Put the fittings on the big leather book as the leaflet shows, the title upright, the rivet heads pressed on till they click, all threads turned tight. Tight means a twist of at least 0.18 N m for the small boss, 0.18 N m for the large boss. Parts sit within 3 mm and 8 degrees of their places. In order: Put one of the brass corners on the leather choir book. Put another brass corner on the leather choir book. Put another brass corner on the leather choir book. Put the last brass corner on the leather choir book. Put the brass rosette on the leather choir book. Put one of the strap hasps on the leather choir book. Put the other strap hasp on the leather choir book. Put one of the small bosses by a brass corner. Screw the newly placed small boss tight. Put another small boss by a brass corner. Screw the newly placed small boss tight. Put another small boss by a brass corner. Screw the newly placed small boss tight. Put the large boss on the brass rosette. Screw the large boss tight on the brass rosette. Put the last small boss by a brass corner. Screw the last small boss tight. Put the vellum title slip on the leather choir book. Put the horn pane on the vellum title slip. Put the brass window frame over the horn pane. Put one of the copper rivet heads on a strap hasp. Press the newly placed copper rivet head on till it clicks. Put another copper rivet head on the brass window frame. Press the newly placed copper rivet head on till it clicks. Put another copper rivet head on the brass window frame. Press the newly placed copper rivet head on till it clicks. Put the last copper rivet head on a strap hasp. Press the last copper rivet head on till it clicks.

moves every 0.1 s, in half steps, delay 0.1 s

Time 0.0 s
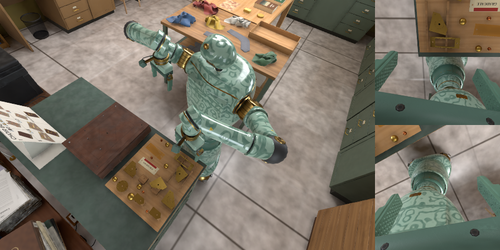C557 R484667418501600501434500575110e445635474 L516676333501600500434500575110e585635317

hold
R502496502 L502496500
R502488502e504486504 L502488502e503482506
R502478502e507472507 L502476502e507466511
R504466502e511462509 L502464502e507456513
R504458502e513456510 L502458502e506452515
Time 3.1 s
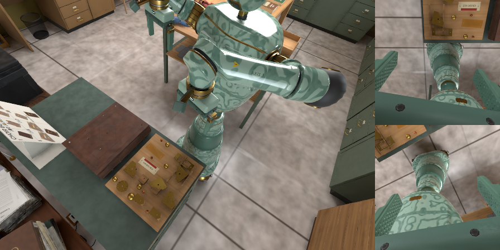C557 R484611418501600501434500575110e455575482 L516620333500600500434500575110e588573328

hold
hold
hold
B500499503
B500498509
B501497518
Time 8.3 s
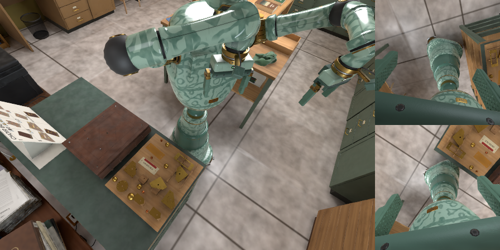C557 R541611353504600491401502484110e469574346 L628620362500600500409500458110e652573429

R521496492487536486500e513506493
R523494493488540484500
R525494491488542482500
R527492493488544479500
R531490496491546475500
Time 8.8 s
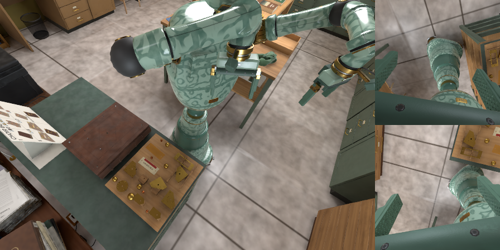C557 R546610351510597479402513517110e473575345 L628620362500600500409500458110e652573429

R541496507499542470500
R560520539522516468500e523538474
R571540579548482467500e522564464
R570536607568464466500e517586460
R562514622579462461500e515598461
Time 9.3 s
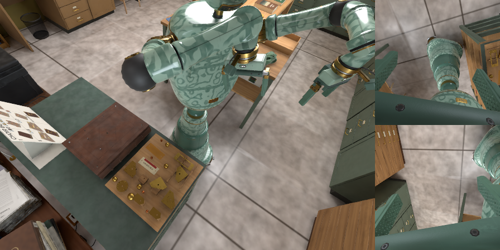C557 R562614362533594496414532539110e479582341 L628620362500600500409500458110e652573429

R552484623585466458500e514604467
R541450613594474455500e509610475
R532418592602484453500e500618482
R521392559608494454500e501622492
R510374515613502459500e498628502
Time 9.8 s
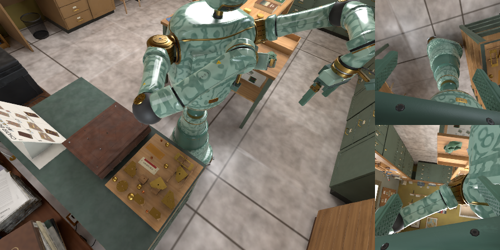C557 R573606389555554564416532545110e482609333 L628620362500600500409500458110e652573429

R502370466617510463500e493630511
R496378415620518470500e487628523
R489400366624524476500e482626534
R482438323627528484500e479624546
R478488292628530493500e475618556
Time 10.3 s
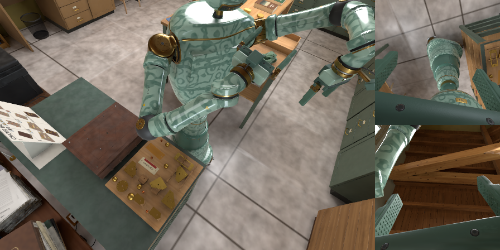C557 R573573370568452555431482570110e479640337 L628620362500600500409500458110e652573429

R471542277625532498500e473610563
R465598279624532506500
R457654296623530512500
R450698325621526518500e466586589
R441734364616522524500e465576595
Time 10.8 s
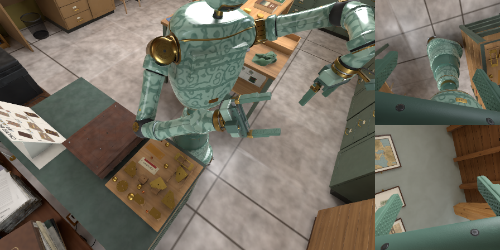C557 R564597314575445465451417525110e470667353 L628620362500600500409500458110e652573429

R434756412611518529500e461564596
R425756449603518534500e462546588
R418732462581520546500e467522561
R410694459560518557500e471502525
R400664460547512564500e476490501
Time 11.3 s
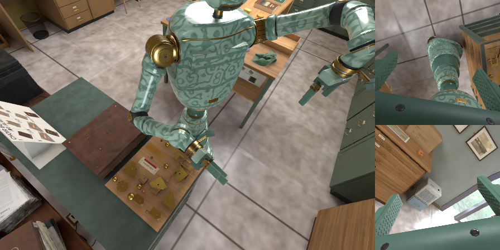C557 R544660295570520432478415452110e459680375 L627620362500600500409500458110e652573429

R391642471541508563500e477486493
R387624489537502559500e477486493
R385606503538498555500e477484491
R386588513536496551500e479484492
R389572519535494544500e481484492
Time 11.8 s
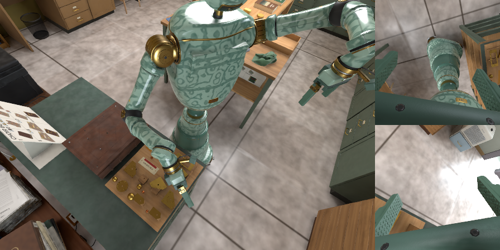C557 R515694291543573447517436425110e452677375 L627620362500600500409500458110e652573429

R395560524534490540500e481484494
R400546527532488536500e483484492
R406536529529488531500e485486494
R412528528527488527500e485488494
R422520527525488525500e487488494
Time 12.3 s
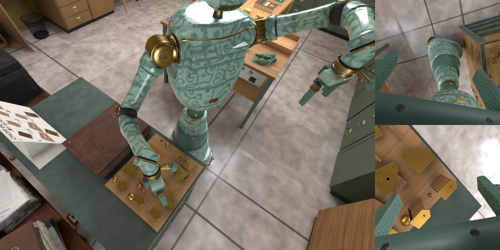C557 R490707297521594472539465415110e447674374 L628620362500600500409500458110e652573429

R431512526522486521500e489488495
R437508523518486518500e488488497
R445506522516488514500e490490497
R454502517515492512500e493492495
R462500514513492510500e495494495
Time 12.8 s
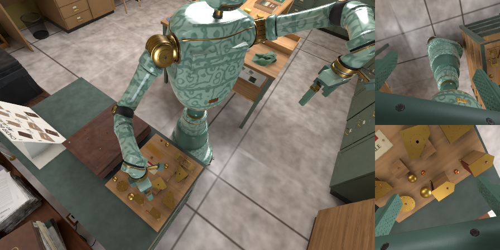C557 R471711304505600493553491416110e443671374 L627620362500600500409500458110e652573429

R471500511509494507500e494494497
R479500510507496505500e496496500
R487500507504496502500
R494498503502498502500
hold
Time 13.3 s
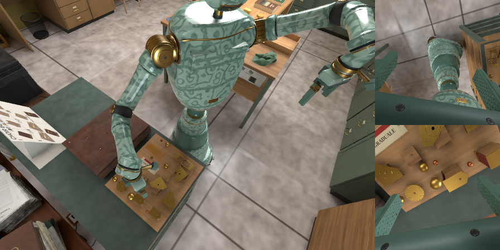C557 R465711306501600500558500418110e442670373 L627620362500600500409500458110e652573429

hold
hold
R488516517500518500500
R476536537500540500500
R465552556500560500500e484526567
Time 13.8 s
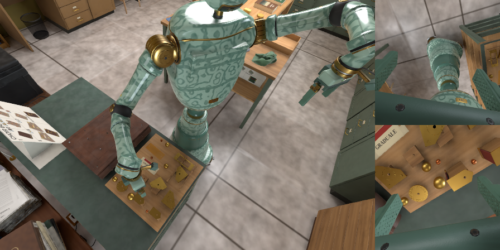C557 R463713309500600500550500413110e441670375 L628620362500600500409500458110e652573429

R458562570500572500474e491532581
R453570575500578498500e496532590
R451570575500580498500e502528589
R451570575502580500500e508526586
R454566571502576500500e515524578
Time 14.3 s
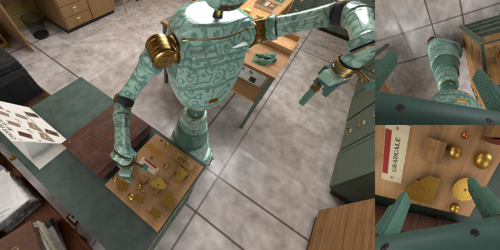C557 R452729326501600500490500401084e439678396 L628620362500600500409500458110e652573429

R463554560500562500500
R473540543500546502500
R485522522500524502500
hold
R500500502502500500500
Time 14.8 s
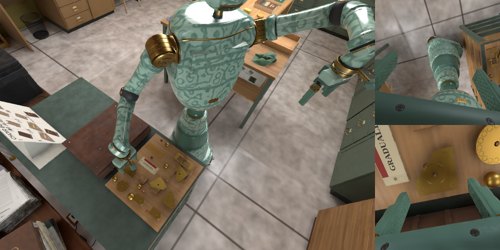C557 R443741339500600500442500418084e442682411 L628620362500600500409500458110e652573429

hold
R500498500500500500500
R500502500
R500522502
R500538504500502500500
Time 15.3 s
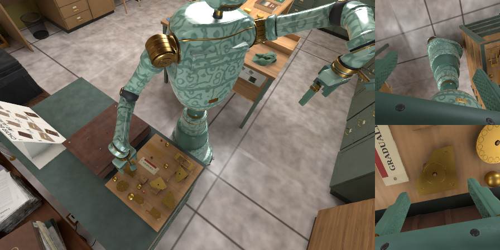C557 R443742339500600500442500419084e442682411 L628620362500600500409500458110e652573429

R498536502
R498522502500502500460
R500510502500500500460
R500502500498500500460
R500500500500500500490
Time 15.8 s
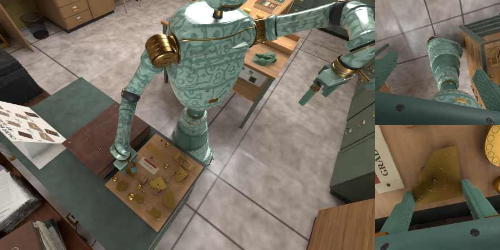C557 R443749340500600500441500419067e444683411 L628620362500600500409500458110e652573429

R500500500500500500490
R500500500500500500490
hold
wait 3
R500474500500486500500
R498446502500468500500
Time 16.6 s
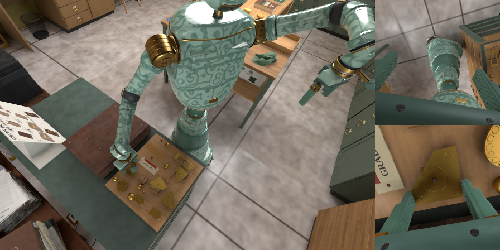C557 R443749340500600501442500419067e444683411 L628620362500600500409500458110e652573429

R492428501500446500500e461474504
R482424500500428500500e454464501
R466428498500420500500e448456498
R450440498500418500500e450456498
R434462496500418500500e460464497
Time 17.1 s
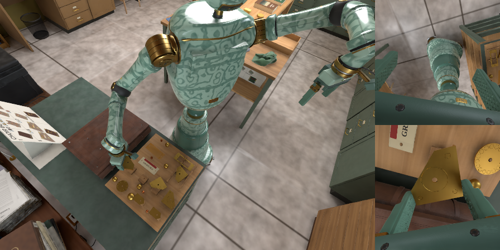C557 R439732340500600500489500401067e433675411 L628620362500600500409500458110e652573429

R424482495500418500500e472474497
R420498495500418502500e483480494
R420506497498420502500e487486492
R428506498498428502500e491488491
R440506497498440502500
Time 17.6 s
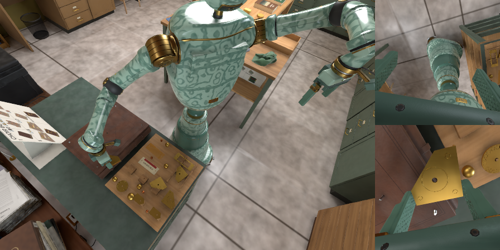C557 R417728339501600500566500425067e426668410 L627620362500600500409500458110e652573429

R464502498498464502500
hold
hold
hold
R480498480
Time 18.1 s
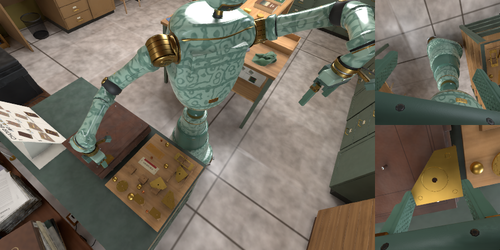C557 R411728338501600500581499441067e425666408 L628620362500600500409500458110e652573429

R462498461
R463506457
R471516469500500502500
R484516484
R495510495
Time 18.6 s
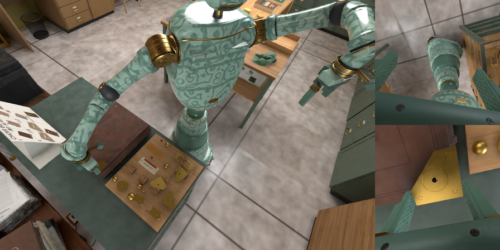C557 R403731330501600500581500441067e425665398 L627620362500600500409500458110e652573429

R500510500
R502510500
hold
R500500500
hold
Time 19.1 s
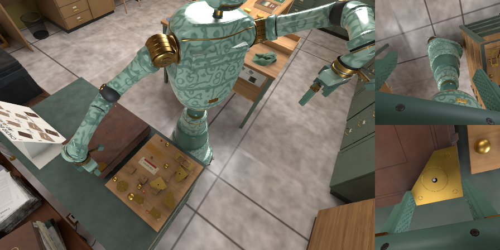C557 R403733330500600500581500441067e426665397 L627620362500600500409500458110e652573429

hold
R500500500500500500510
R500500500500500500509
hold
hold
R506486501500506500500
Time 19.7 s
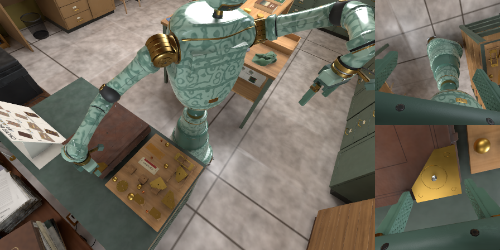C557 R403733330500600500581500441076e426665397 L627620362500600500409500458110e652573429

R516462500500518500500
R541446495500536500500
R576446491498554500500e498504514
R600458487498568500508e507512509
R612474487498576500500e510512497
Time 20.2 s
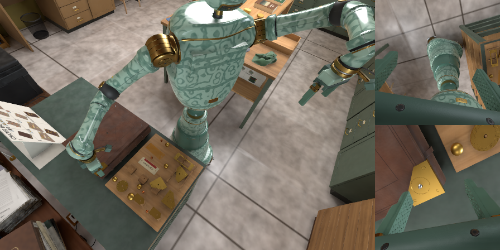C557 R412724328499600499564499423076e425665400 L627620362500600500409500458110e652573429

R617488483498580500500e514512485
R619504484496580498500e523520478
R617516483494578497500e533530476
R614526485494578497500e545538473
R611536485494576497500e559546475
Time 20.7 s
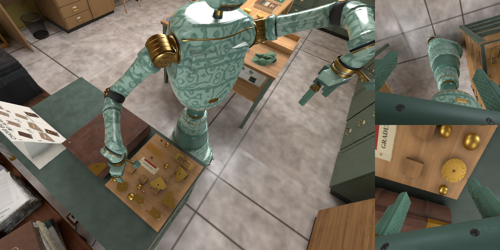C557 R443722324496600496497496400084e430670396 L627620362500600500409500458110e652573429

R609546484494574497500e571550476
R604552486494572497500e581552481
R602554486492568497500e588548486
R590550488492560497500e582540491
R572542490494548497500
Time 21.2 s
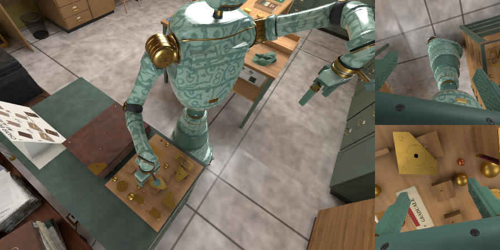C557 R474736320493600494430491429084e450683390 L628620362500600500409500458110e652573429

R545528495496530498500
R518512498498512498500
hold
hold
hold
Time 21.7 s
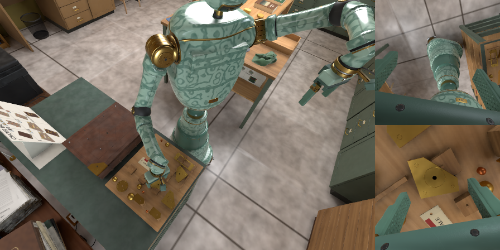C557 R482741319493600493418491443084e460687389 L627620362500600500409500458110e652573429

hold
R495512505
R491526511
R493528509498500500500
R495526505
R498522502
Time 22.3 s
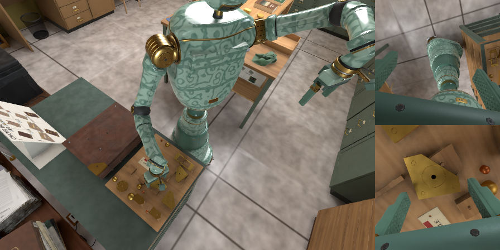C557 R481746320493600493418490443084e458687391 L627620362500600500409500458110e652573429

R498518500500500500460
R498510498500500500460
R500502500500500500460
R500500500500500500490
R500500500500500500490
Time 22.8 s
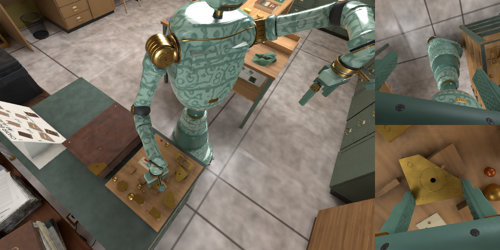C557 R480749320493599493418490443067e458687391 L628620362500600500409500458110e652573429

R500500500500500500490
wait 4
R499472506500506500500
R496446518500514498500
R486436551500528496500
R476442584501540494500
R470452605501546494500
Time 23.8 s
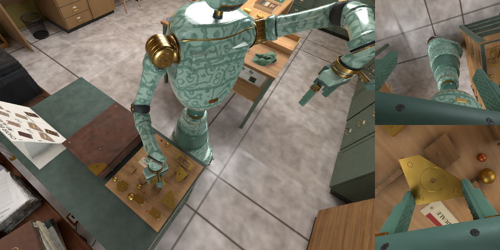C557 R479740325494600493412491453067e457688396 L628620362500600500409500458110e652573429

R469462611503548494500e506506607
R467470613503550494500
R467476615504550496500
R466476617504550496500
R466476617503550494500
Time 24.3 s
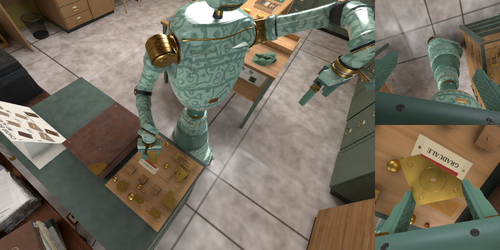C557 R472731351497600495401496491067e457688425 L628620362500600500409500458110e652573429

R464478617503550494500e525462618
R463482614504550496500e533452615
R459488612504550496500e536442609
R458496606504548496500e539438597
R474512584504538498500
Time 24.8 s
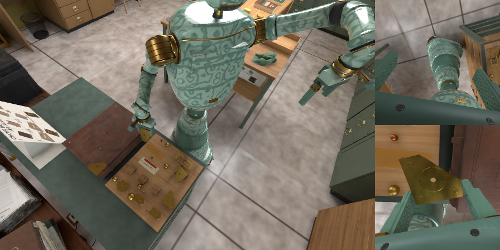C557 R461725384499600499409500541067e464676456 L628620362500600500409500458110e652573429

R493524560502526500500
R503518530502514500500
R503506510
R500500500500500500500
hold
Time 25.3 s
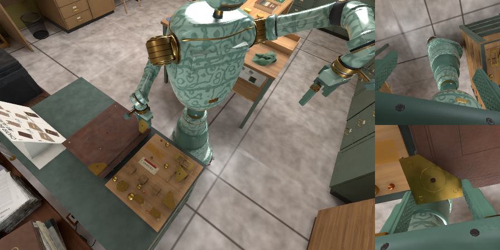C557 R458728398500600501419500559067e473669467 L628620362500600500409500458110e652573429

hold
R496498516
R493500529
R493508527
R494516517e491484511
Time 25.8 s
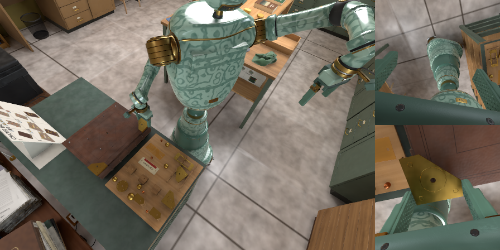C557 R457728401500600501419500559067e473666470 L628620362500600500409500458110e652573429

R497516508e479488504
R500512502e480492500
R500510500500500498500
R500510500
R500506500500500500500
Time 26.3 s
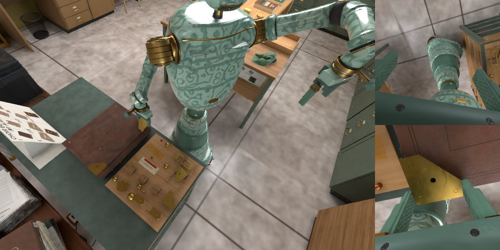C557 R456732403501600501419500559067e470664471 L627620362500600500409500458110e652573429

hold
hold
hold
R500498500500500500510
R500498500500500500509
hold
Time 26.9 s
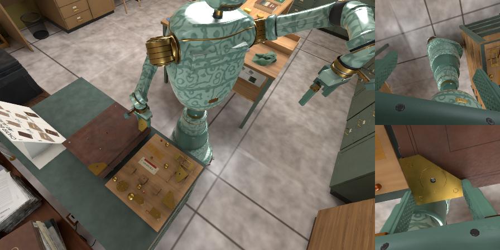C557 R456733403500600501419500559067e470664471 L627620362500600500409500458110e652573429

R500500502
R499486494
R496464479
R498452451
R507454418
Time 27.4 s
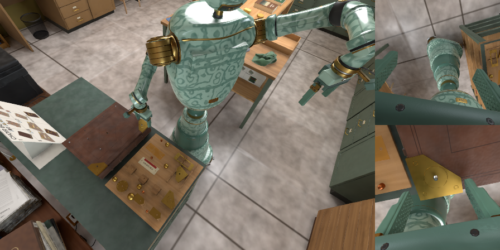C557 R456729401500600501419500559076e468664470 L628620362500600500409500458110e652573429

R526462398500500500508
R550472397
R566482401e476566380
R572488402e457546370
R568496399e422516354
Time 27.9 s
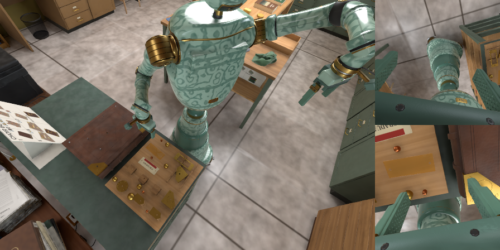C557 R466720376500600501419500559084e456681445 L627620362500600500409500458110e652573429

R556504396e427500349
R548514395
R551518393
R553524393500502498500e552524395
R551530393e567520407
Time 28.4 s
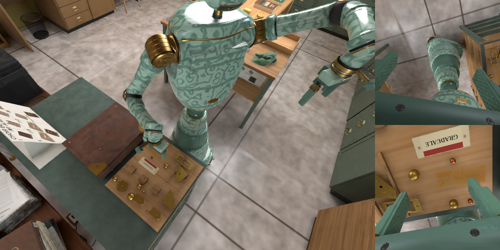C557 R481723348499600501419499559084e447684408 L627620362500600500409500458110e652573429

R548536395e570512416
R548540397
R548544399
R550548399
R543544410
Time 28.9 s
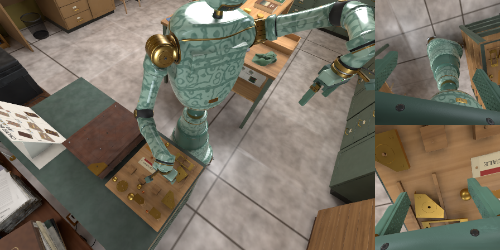C557 R494733319499600503419498559084e465686383 L627620362500600500409500458110e652573429

R534536429
R523524454
R510512481
R504504498
hold
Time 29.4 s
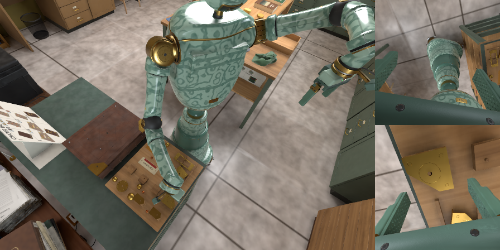C557 R502741303500600502419498559084e475681368 L628620362500600500409500458110e652573429

hold
hold
R489512475
R478524449
R478532447498498500500
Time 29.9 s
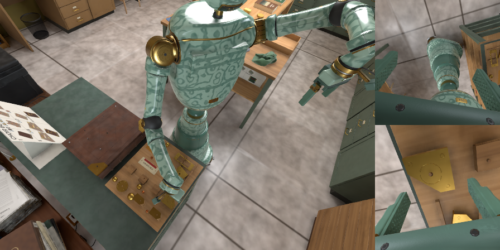C557 R501742301500600501419499559084e475680367 L628620362500600500409500458110e652573429

R482534462
R490528481
R496518496498500500460
R500510502498500500460
R500504500500500500460
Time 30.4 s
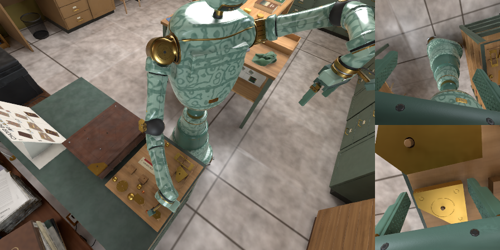C557 R497750293500600501419499558071e479674359 L628620362500600500409500458110e652573429

R500504500500500500490
R500502500500500500490
R500502502500500500490
hold
hold
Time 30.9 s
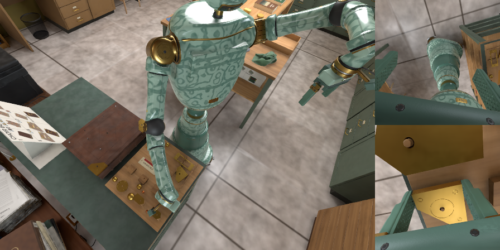C557 R497750293499600501419499558067e479674359 L628620362500600500409500458110e652573429

hold
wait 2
R493476505
R483450510
R451442526
R418448545
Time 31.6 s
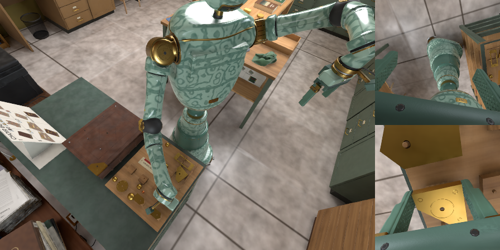C557 R495744294500600500419500558067e476676361 L628620362500600500409500458110e652573429

R399460553
R393472554
R393478556
R393482556
R393482558
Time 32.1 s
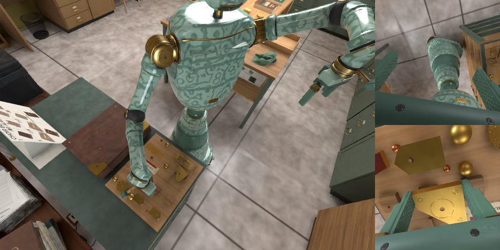C557 R468735308500600500419500558067e455680377 L627620362500600500409500458110e652573429

R391484558
R391484556
R393484556
R393484556
R393482556
